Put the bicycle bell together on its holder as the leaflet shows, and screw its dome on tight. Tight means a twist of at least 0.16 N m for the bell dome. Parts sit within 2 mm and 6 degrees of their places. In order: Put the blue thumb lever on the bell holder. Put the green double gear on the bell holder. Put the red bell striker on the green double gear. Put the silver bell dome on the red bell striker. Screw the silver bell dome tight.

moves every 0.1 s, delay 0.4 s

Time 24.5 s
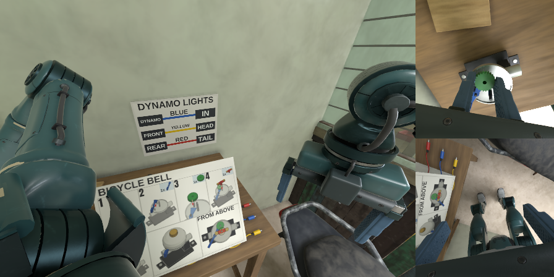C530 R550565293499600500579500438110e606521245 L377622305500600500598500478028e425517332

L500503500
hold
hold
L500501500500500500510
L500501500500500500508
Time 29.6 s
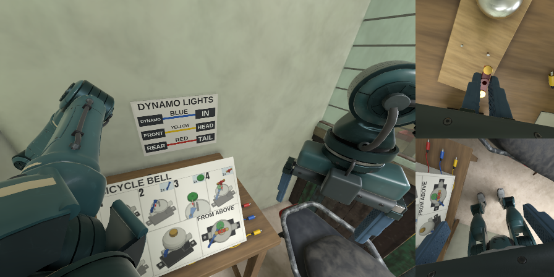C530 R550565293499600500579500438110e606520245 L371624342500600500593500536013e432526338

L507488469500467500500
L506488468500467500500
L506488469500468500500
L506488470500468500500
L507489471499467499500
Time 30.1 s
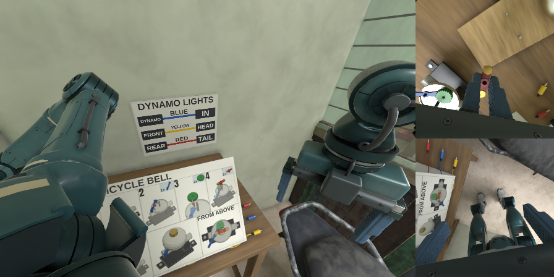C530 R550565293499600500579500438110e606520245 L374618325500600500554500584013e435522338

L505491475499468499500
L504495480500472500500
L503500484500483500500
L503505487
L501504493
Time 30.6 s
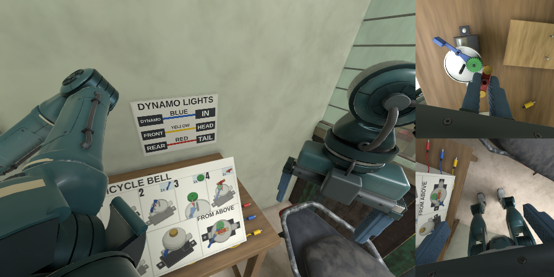C530 R550565293499600500579500438110e606520245 L378611308500600501494499600013e435521338

hold
hold
hold
L500501499
L500503499
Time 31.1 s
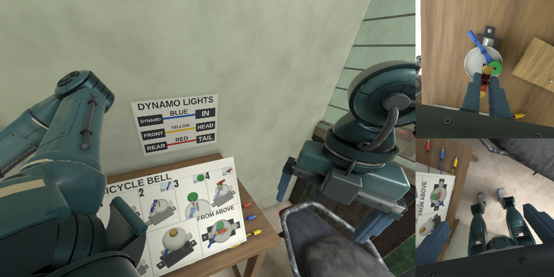C530 R550565293499600500579500438110e606520245 L379611300500600501468500595013e433521337

L500504499
L500505500
L500506500
L500506500
L500505500
L500505500
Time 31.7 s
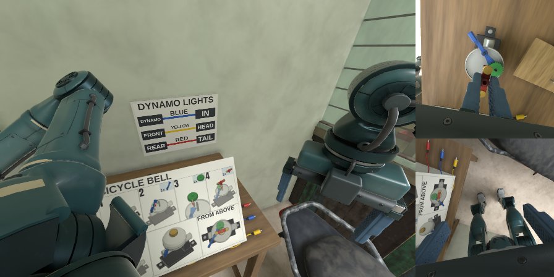C530 R550565293499600500579500438110e606520245 L379612300500600500468500595013e432522337

L500505500
L500505500
L500506500
L500506500
L500505500
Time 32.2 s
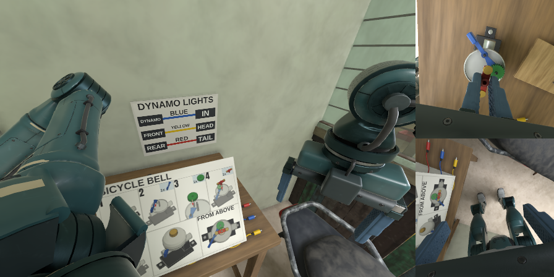C530 R550565293499600500579500438110e606520245 L379615300500600500468500595013e431522337

L500505500
L500505500
L500505500
L500506500
L500506500
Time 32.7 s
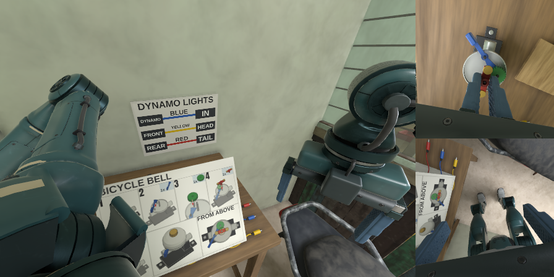C530 R550565293499600500579500438110e606520245 L379618300500600500468500595013e429523336

L500505500
L500505500
hold
hold
hold
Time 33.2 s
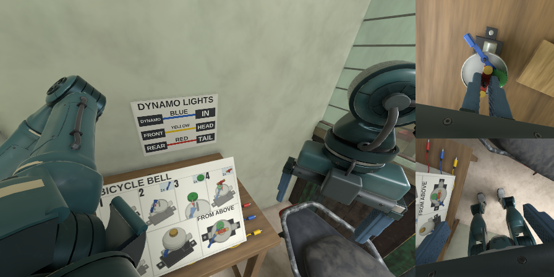C530 R550565293499600500579500438110e606520245 L379621300500600500468500595013e428524336

L500500500
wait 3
L500500500500500500510
L500500500500500500506
hold
hold
L500497500
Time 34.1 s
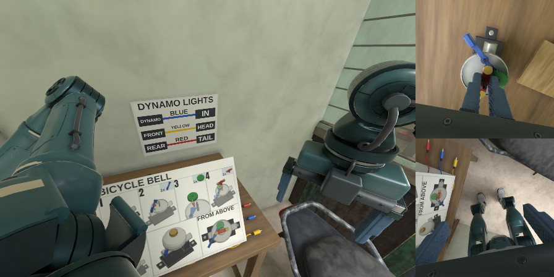C530 R550565293499600500579500438110e606520245 L379622300500600501468500595013e427524336

L500489500
L499482504500500500521
L496480514500502500500
L492484527500505500500
L489493540500506500500
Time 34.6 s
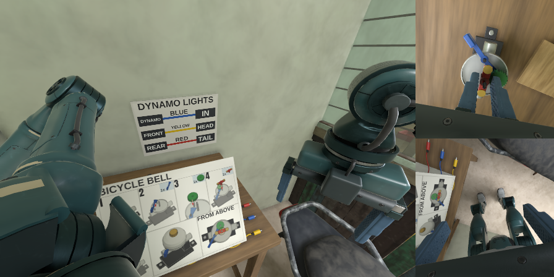C530 R550565293499600500579500438110e606520245 L379621300500600501468500595019e428524336

L487500547500508500500
L486503549499510500500
L486504550500511500500
L486505550500510500500
L486506550500510501500
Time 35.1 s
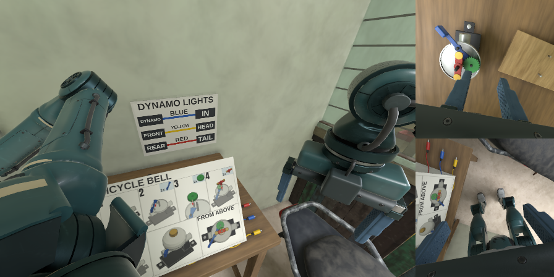C530 R550565293499600500579500438110e606520245 L375614314500600501475500597040e434522338

L486505550500509501500
L486505550501509500500
L486505549501509500500
L486506547500510500500
L487506545500510500500
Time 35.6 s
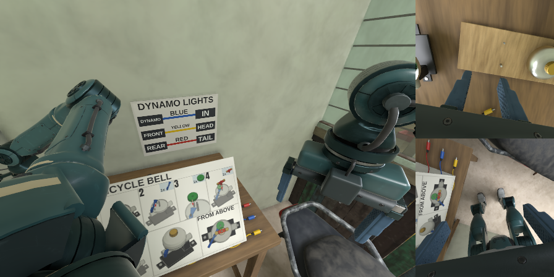C530 R550565293499600500579501438110e606520245 L368616341500600499494501600040e434526339

L489507537501508501500
L493511524
L497511511
L499506504
hold
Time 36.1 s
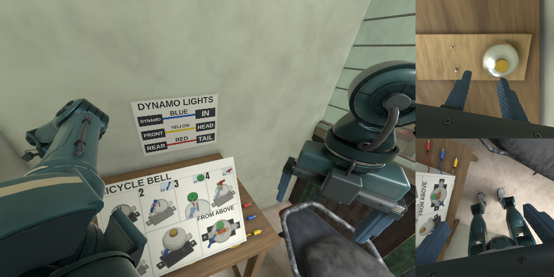C530 R550565293499600500579501438110e606520245 L361619367500600499512501599040e425537337

L500500500
hold
L500503501
L500511503
L500518504
L500521503
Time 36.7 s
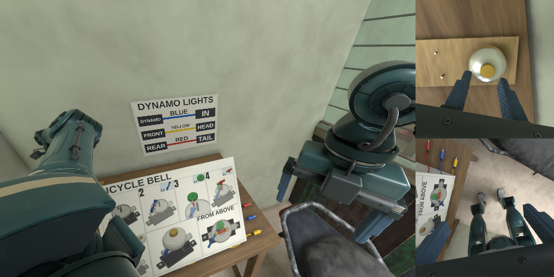C530 R550565293499600500579501438110e606521245 L360623371500600500514500599040e420542335

L500518502
L500513501
L500507501e500508498
L500503500e501506500
L500501500
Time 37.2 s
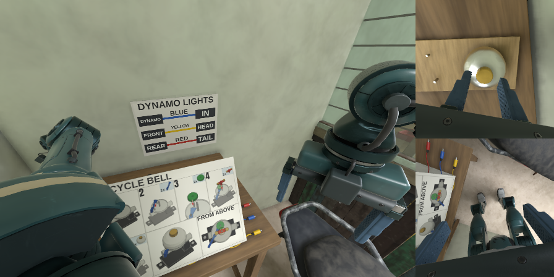C530 R550565293499600500579500438110e606520245 L361630372500600500514500599040e418548333

hold
L500500501501500500460
hold
L500500500
hold
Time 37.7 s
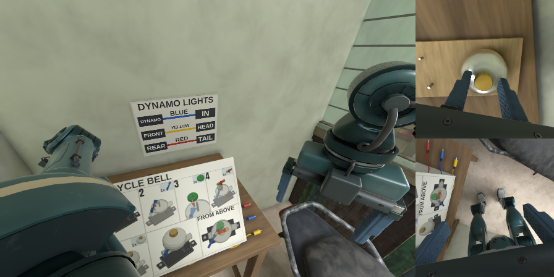C530 R550565293499600500579500438110e606521245 L361634372500600500514500599040e417552332

hold
hold
hold
hold
L500491500
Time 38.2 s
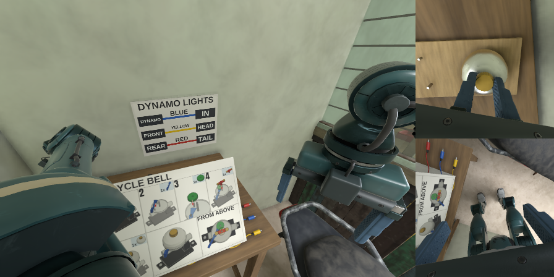C530 R550565293499600500579500438110e606521245 L361634373500600500514500599026e417552332

L501483498500499500500
L504480489500492499500
L507481477499484499500
L509483466499476500500
L511484459500470500500
L512484455500467500500
L512484455499467500500
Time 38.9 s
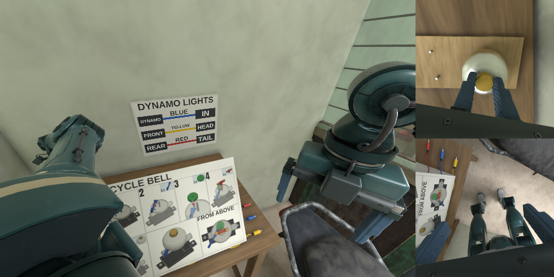C530 R550565293499600500579500438110e606521245 L362626368501600500501500600026e423543336

L512484454499466500500
L512485455499466499500
L513485455500467499500
L512485456500468500500
L512484455499467500500
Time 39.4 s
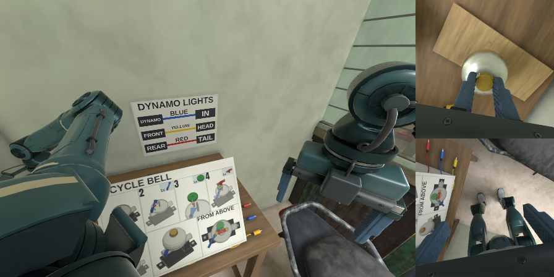C530 R550565293499600500579500438110e606521245 L367618347500600501450499587026e433533340

L512484455499467499500
L512485455500467499500
L511486457500467500500
L510488463499469500500
L508492470499472500500
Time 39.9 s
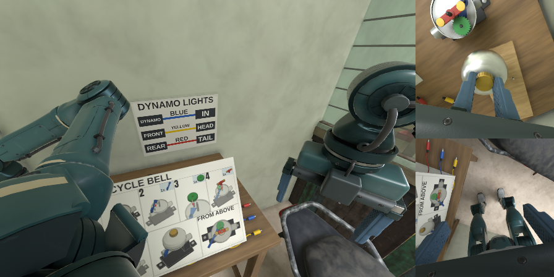C530 R550565293499600500579500438110e606521245 L373609322500600500408500540026e439527341

L505500479499484500500
L503506486500495500500
L502505493
hold
hold
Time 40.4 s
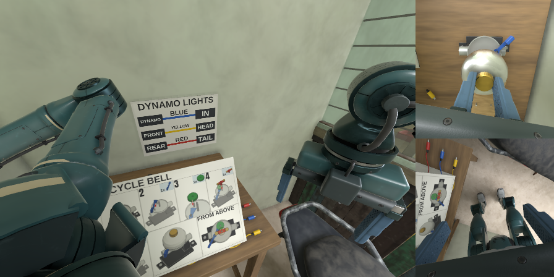C530 R550565293499600500579500438110e606521245 L378604302500600500401500485026e438525340

hold
L501501500
L502502499
L502503499
L501504500
L500505500
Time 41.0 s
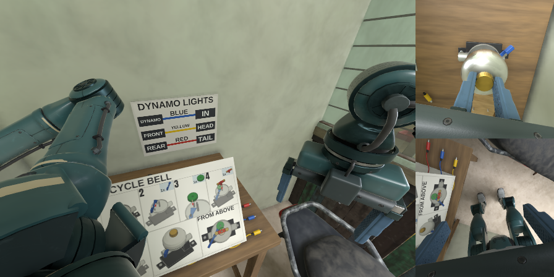C530 R550565293499600500579500438110e606521245 L379605299500600500401500484026e436526340

L500505499
L500505499
L500504500
L500504501
L500504500
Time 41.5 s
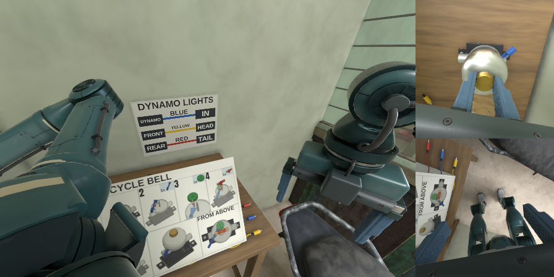C530 R550565293499600500579500438110e606521245 L380608299500600500401500484026e436526340

L500505500
L500505500
L500504500
L500504500
L500505500
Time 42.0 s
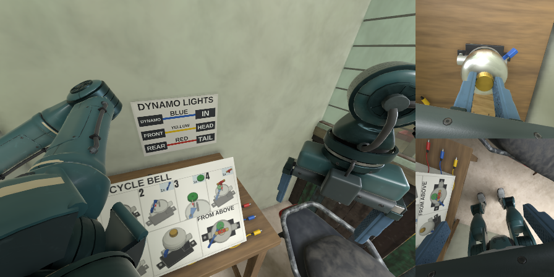C530 R550565293499600500579500438110e606521245 L380611299500600500401500484026e435526339

L500505500
L500504500
L500504500
hold
hold
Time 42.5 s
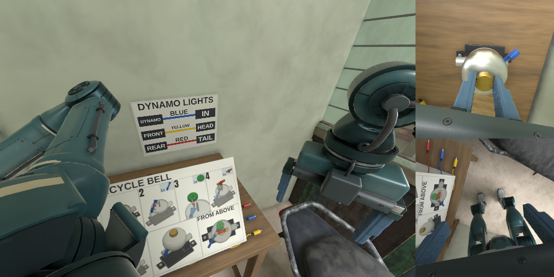C530 R550565293499600500579500438110e606521245 L380613299500600500401500484026e434527339

hold
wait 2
L500499500500510500500
L499500500500529500500
L499501500500543500500
L499502500500546500500
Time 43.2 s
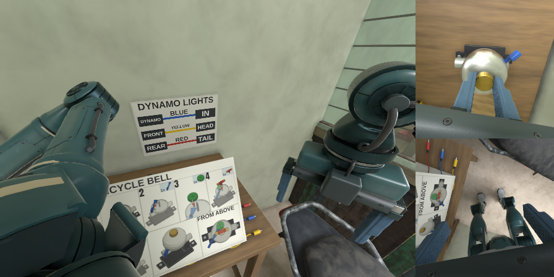C530 R550565293499600500579500438110e606521245 L380615299500600500401500484026e433527339

L500502500499546500500
L500502500499546500500
L500502501500546499500
L500501501500547499500
L500501501499547499500
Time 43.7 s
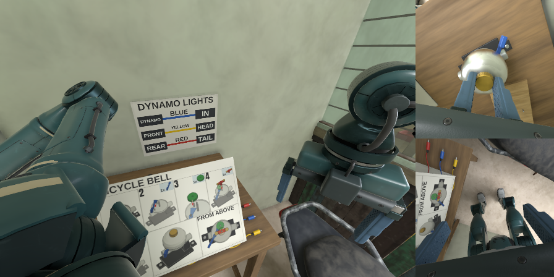C530 R550565293499600500579501438110e606521245 L379615299500600500411500546026e433527339

L501501500499547500500
L501501500500547500500
L501501500500547499500
L501501500499547499500
L501501500499547499500
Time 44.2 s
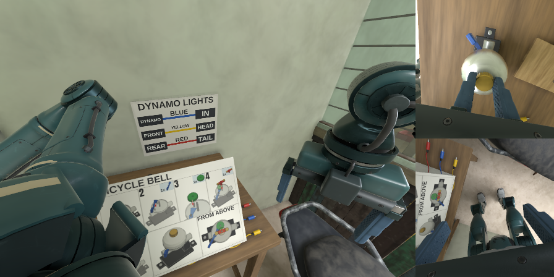C530 R550565293499600500579500438110e606521245 L379615300500600500478500598026e432526338

L502500500500547500500
L502500500500547500500
L502500499499547499500
L502501499499546499500
L502501499500546499500
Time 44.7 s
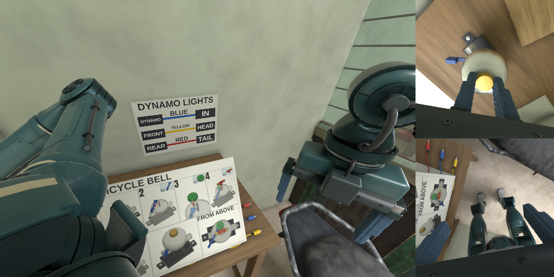C530 R550565293499600500579500438110e606521245 L379615300500600500562500579026e432525338

L502500499500547499500
L502501498500547499500
L501501498499547500500
L501501498499536500500
L501501498499517499500
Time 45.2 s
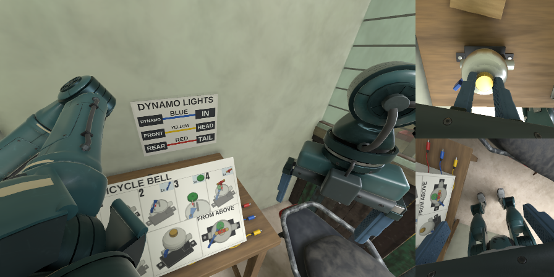C530 R550565293499600500579500438110e606521245 L379615300500600500600500493026e432524338

hold
hold
L500500500500500500500
hold
hold
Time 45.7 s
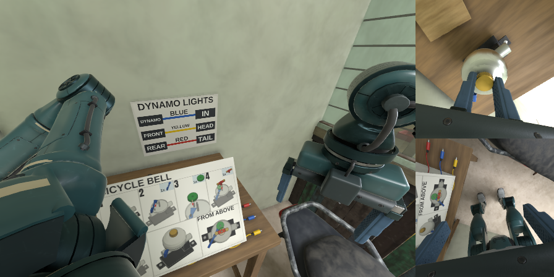C530 R550565293499600500579500438110e606521245 L380615300500600500584500445026e432523338

hold
L500500500500500500510
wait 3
L500500500500498500500
L500500499500481500500
L500501499500459500500
L499501499500447500500
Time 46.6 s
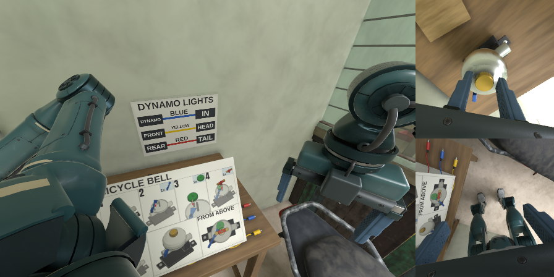C530 R550565293499600500579500438110e606521245 L380615300500600500584500445036e432523338

L499500500500445500500
L499500500500445500500
L499500500500445500500
L499500500500445501500
L500500500500445501500
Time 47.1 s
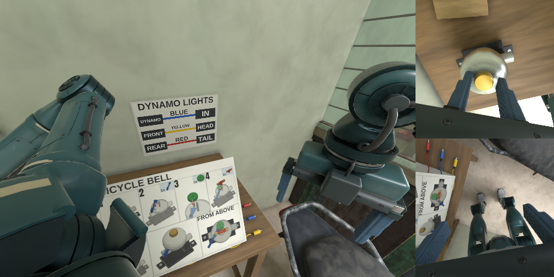C530 R550565293499600500579500438110e606521245 L380615300500600500600500493036e432524338

L500500500500445500500
L500500499500445500500
L499500499500444500500
L500500499500444500500
L500500499500445501500
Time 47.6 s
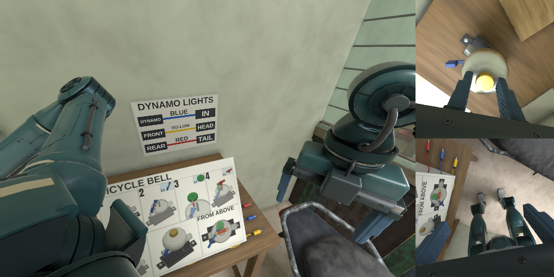C530 R550565293499600500579500438110e606521245 L379615300500600500548500588036e432525338

L500500499500445501500
L500500500500445500500
L501500499500445500500
L501500499500445500500
L501500500500445500500
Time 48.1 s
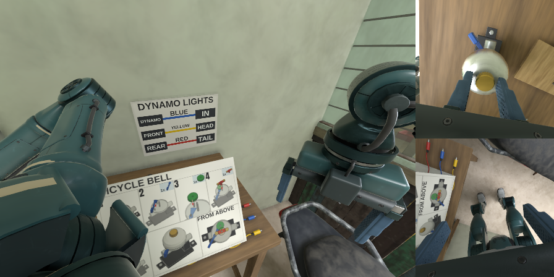C530 R550565293499600500579500438110e606521245 L379615299500600500457500590036e432525338

L501500500500445500500
L501500500500445500500
L501500500500445500500
L501500501500445500500
L500500501500445500500
